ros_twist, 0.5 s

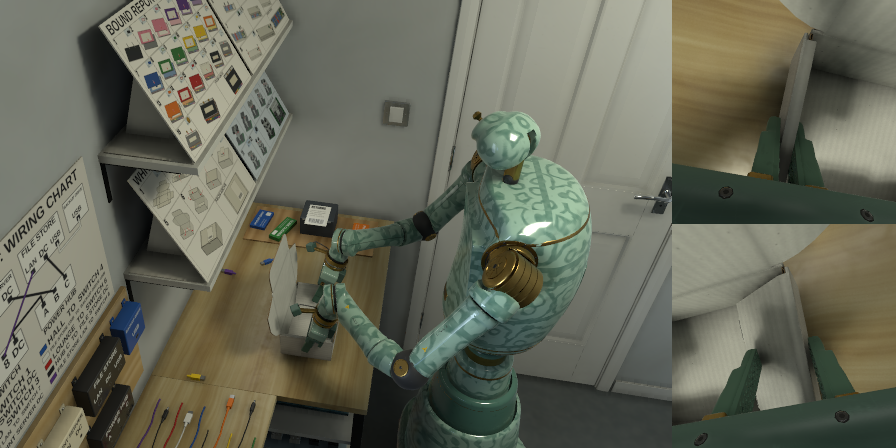R 515 -87 60, 35 11 -93, -3 -99 -13, 46. L 517 117 50, 35 0 -94, -4 -100 -1, 9. Base. Camera 360 1272 1375, 7 -79 -61, -99 -12 5

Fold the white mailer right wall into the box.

right_twist: {linear: {x: 0.002, y: -0.013, z: -0.057}, angular: {x: -0.24, y: -0.22, z: -0.02}}
right_gripper: {position: 0.027}
left_twist: {linear: {x: 0.000, y: 0.000, z: 0.000}, angular: {x: 0.00, y: 0.00, z: 0.00}}
left_gripper: {position: 0.000}
cmd_vel: {linear: {x: 0.000, y: 0.000}, angular: {z: 0.000}}
